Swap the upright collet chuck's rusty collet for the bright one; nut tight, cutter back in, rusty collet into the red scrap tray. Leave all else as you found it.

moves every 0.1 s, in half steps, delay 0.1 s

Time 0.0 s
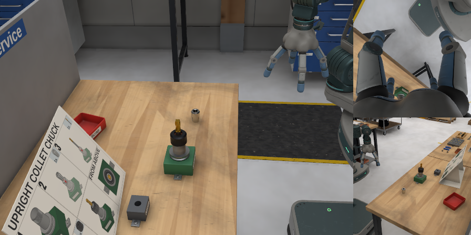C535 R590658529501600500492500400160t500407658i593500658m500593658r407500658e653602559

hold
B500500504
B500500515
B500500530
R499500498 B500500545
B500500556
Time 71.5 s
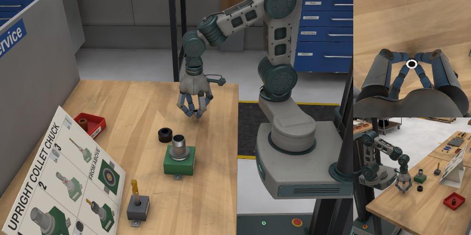C535 R507698537500600500410500456027t500476657i523500657m500522657r477500657e572601544

Rt500515492i474500485m500475486r525500486
R500486500t500511495i479500489m500480490r520500490
R500462500
R500432500
R500408500t500512495i478500488m500479489r521500489
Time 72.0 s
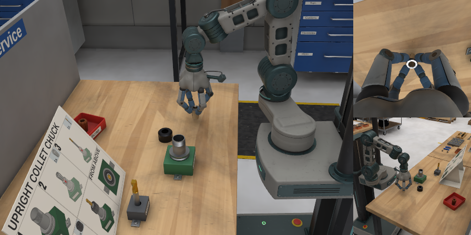C535 R507693537500600500410500456026t500477656i522500657m500521657r478500657e573601544

R499396496t500514494i475500486m500476487r524500487
R496394489t500516492i472500484m500474485r527500485
R492406467t500517492i471500483m500472484r528500484
R487426439
R480452414
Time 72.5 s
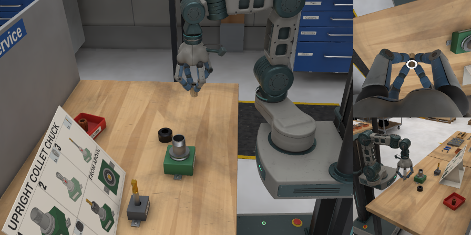C535 R506667533500600500410500456025t500477656i522500657m500521657r478500657e578601544

R477478398
R476496394
R476502394
R476502394
R476502394
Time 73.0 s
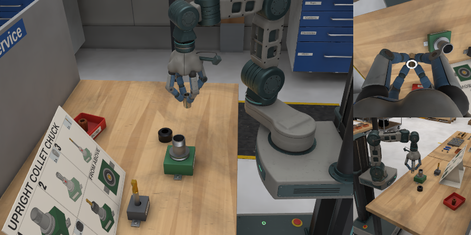C535 R499663506500600501410501456025t500477656i522500657m500521657r478500657e565601539

R476502394
R476502394e436510451
R482508414e447512458
R489522445e470508472
R494524475498500501500e486502488
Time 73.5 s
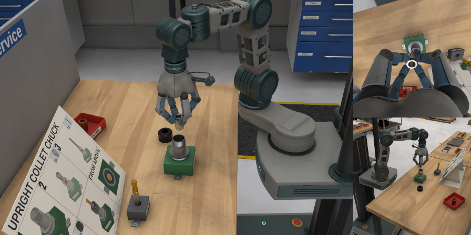C535 R493664480501600501410501456025t500477656i522500657m500521657r478500657e549602527

Re496502499
R500502500
hold
hold
R498514501
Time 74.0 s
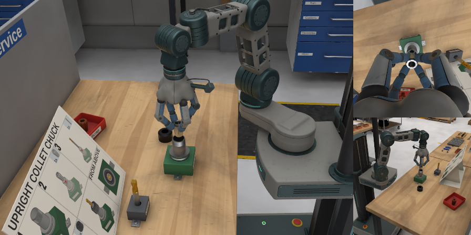C535 R493667477501600500410501456025t500477656i522500657m500521657r478500657e548603525

R498528501
R498534501
R500534500
R501528502
R501520502
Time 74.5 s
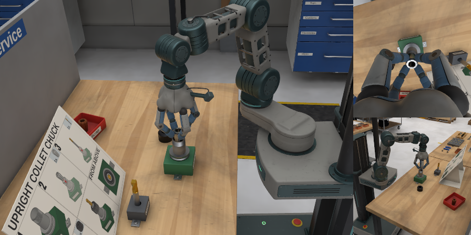C535 R493675478501600500410501456025t500477656i522500657m500521657r478500657e547603525

R500514500
R500512500
hold
R500502500
hold
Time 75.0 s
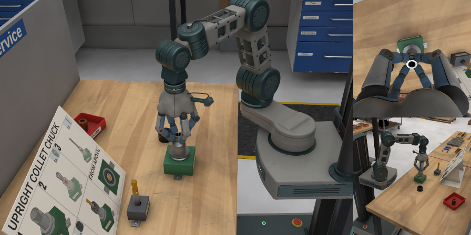C535 R493678478500600500410500456025t500477656i522500657m500521657r478500657e547603524

hold
R500500500500496500500t500508497i485500493m500485493r515500493
R500500500500494500500t500501500i500500499m500500501r501500500
R500500500500494500500t500498500i502500500m500502500r498500500
R500498500500494500500t500496500i504500500m500504500r496500500
R502488499t500496499i504500500m500504499r496500499
R499474498
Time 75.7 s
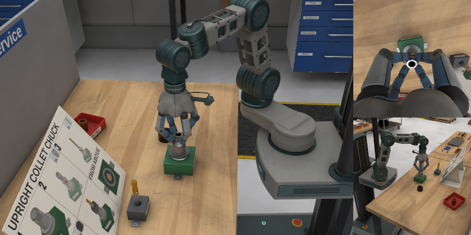C535 R493678478500600500412500452030t500474656i525500657m500524657r475500657e547603524

R496454493t500499500i504500500m500505500r496500500
R488442481t500498501i503500500
R473454452i503500500m500504500r497500501
R454478426t500498501
R446498412
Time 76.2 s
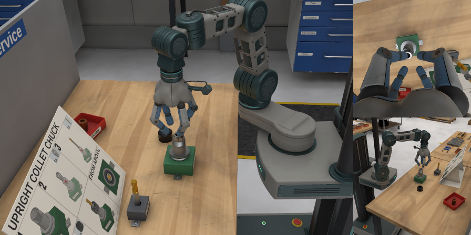C535 R490667473500600500413500452040t500471657i530500657m500529657r471500657e544603521

R444504408
R445504410r499500500
R444504408e438518415
R444504408
R445506410
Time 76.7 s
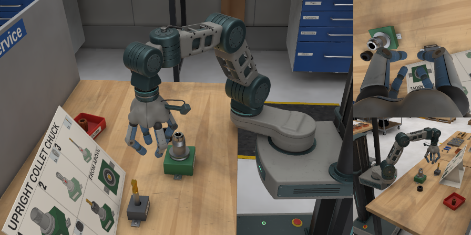C535 R475667449501600501413501452042t500470657i531500657m500531657r469500657e526609500

R450522421
R458538433
R474558464e485512465
R490570487e500500492
R499564498e505500503
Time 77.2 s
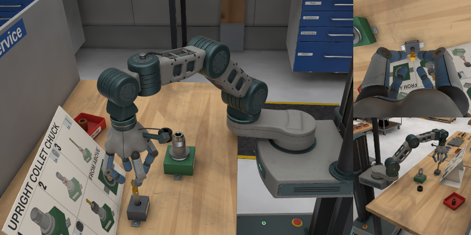C535 R463675431501600501413501451042t500470657i531500657m500531657r469500657e514616481

R501550502e501504504
R500528500e501502504
R500510500e501500502
Re500498500
hold
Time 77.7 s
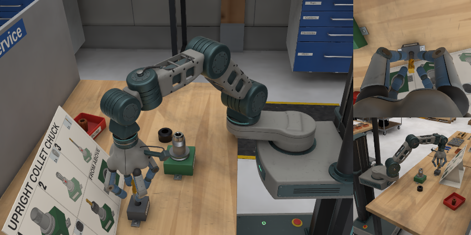C535 R463686431500600500413500452042t500470657i531500657m500531657r469500657e515617481

hold
Rt500504500i495500500m500496500r505500500
hold
Rt500504500
Rt500504500i495500500m500496500r505500500
Rt500504500i495500500r505500500
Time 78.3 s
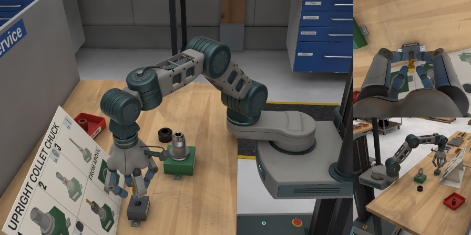C535 R463686431500600500413500452035t500473657i527500657m500527657r473500657e515616481

Rt500504500m500496500
Rt500504500i495500500m500496500r505500500
Rt500504500i495500500r505500500
Rt500504500i495500500m500496500r505500500
Rt500504500i495500500m500496500r505500500
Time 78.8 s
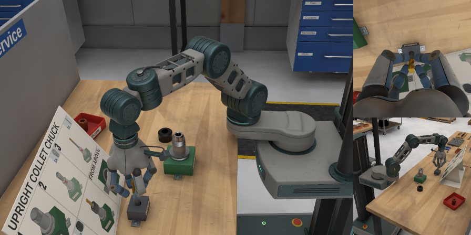C535 R463686431500600500413500452024t500479657i520500657m500522657r480500657e515616481

Rt500504500i495500500r505500500
Rt500504500i495500500m500496500r505500500
Rt500499500i500500499m500496501r502500500
Rr500500499
Ri501500499m500496500r500500499
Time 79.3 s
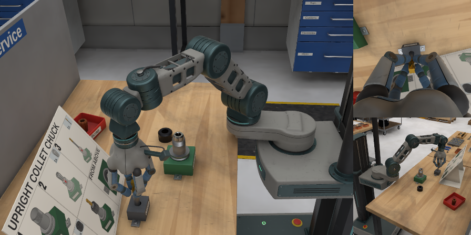C535 R463685431500600500413500452016t500483658i516500658m500517657r484500658e515616481

R500500500m500495500
Rm500494500
Rm500499500
Rt500508497i489500495m500490494r511500495
Rt500516492i478500488m500480486r522500487
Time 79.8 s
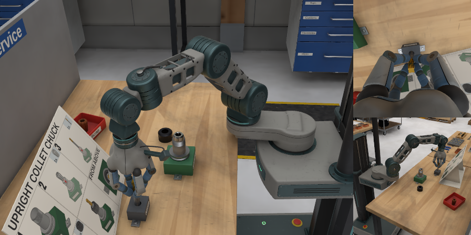C535 R463686431500600500413500452011t500482657i516500657m500512657r486500657e515616481

R500496500t500520488i472500482m500472480r528500481
R500478500t500519489r527500483
R500458500m500474482r526500483
R502442499t500518490
R500438500
R501452502e504486492
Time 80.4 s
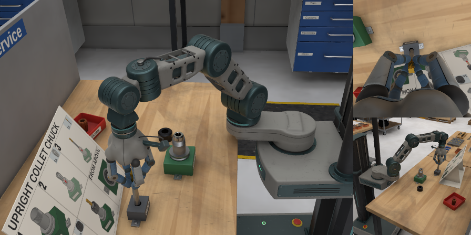C535 R463676431500600500413500452009t500483656i515500656m500511656r487500656e515615481

R501468504e508482491
R503476503e510484491
R503476503e511486488
R499476504e518484476
R499476503e529480458
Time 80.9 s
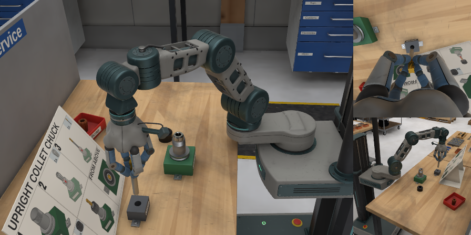C535 R463668432500600500413500451009t500483656i515500656m500511656r487500656e517611479

R503478501e536480449
R505480503e539486450
R512476513e538488467
R523456528e536484501
R534440548
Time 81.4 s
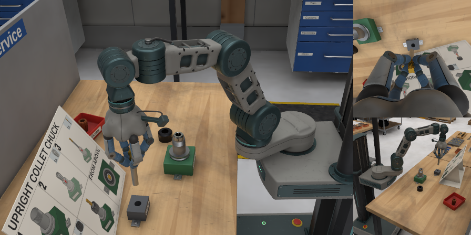C535 R465660433501600500413501451009t500483656i515500656m500511656r487500656e525607468

R540442569
R547456578
R551474583
R552488586i474499483r525499483
R553494588i474499483r525499483
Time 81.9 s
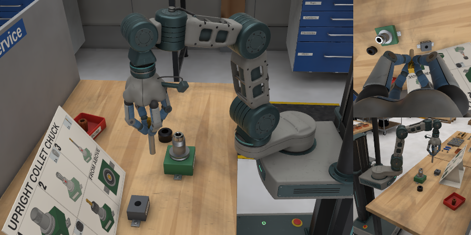C535 R477649452500600499413500451009t500483656i515500656m500511656r487500656e539602480

R554496586i474499483r525499484
R554496586i474499483r525499484
R548496579i474499483r525499484
R536498562i474499483r525499484
R524498543i474498483r525498484
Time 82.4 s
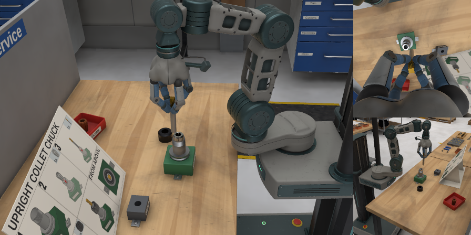C535 R490648474500600499413499452009t500483656i515500656m500511656r487500656e557601493

R512498519i474498483r525498484
Ri474498483r525498484
R500500500i474498483r525498484
Ri474498483r525498484
Ri474498483r525498484
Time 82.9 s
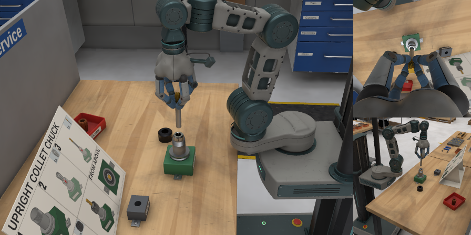C535 R493648477501600500413500451009t500483656i515500656m500511656r487500656e561602495

Ri474498483r525498484
Ri474498483r525498484
Ri474498483r525498484
Ri474498483r525498484
R500498500i474498483m500475483r525498484
Ri474498483r525498484
R498504501i474498483r525498484
R498518501i474498483r525498484
R496530501i474498483r525498484
R498530501i474498483r525498484
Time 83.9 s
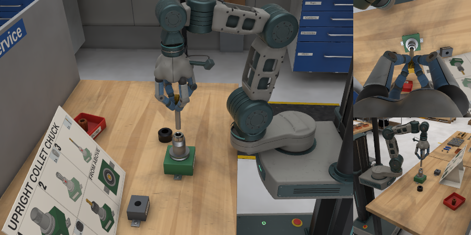C535 R492651478501600500413500452009t500483656i515500656m500511656r487500656e560602495

R498524501i474498483r525498484
R500518500i474497483r525497484
R500512500i474497483r525497484
R500506500i474497483r525497484
Ri474497483r525497484
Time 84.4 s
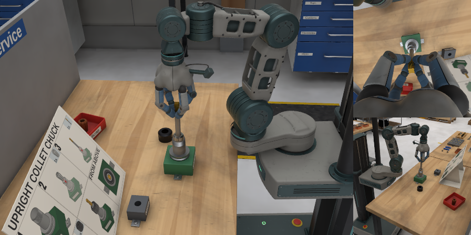C535 R492657478501600500413500452009t500483656i515500656m500511656r487500656e561602495

Ri474497483r525497484
Ri474497483r525497484
R500504500i474497483r525497484e501500491
R498520501i474497483r525497484e505500484
R498536501t500519489i474497483r525497484e509500476
R500544500i474497483r525497484
